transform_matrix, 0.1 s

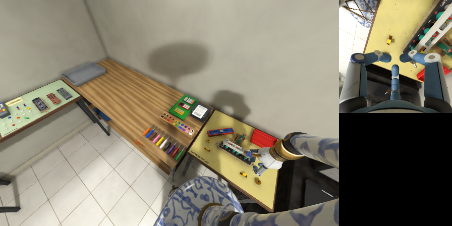R 384 -55 903, 1 0 -100, 100 -1 1, 21, tips 0 -19 132, 16 9 132, -16 9 132. Base. Camera 1 196 1505, 51 38 -77, 59 -81 0
matrix: 0.015 1.000 0.006 0.384 1.000 -0.015 -0.002 -0.055 -0.002 0.006 -1.000 0.903; gripper: 0.021; thumb: 0.000 -0.019 0.132; index: 0.016 0.009 0.132; middle: -0.016 0.009 0.132
base: 0.000 0.000 0.000

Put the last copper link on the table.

matrix: 0.014 1.000 0.003 0.429 1.000 -0.014 0.000 -0.036 0.000 0.003 -1.000 0.911
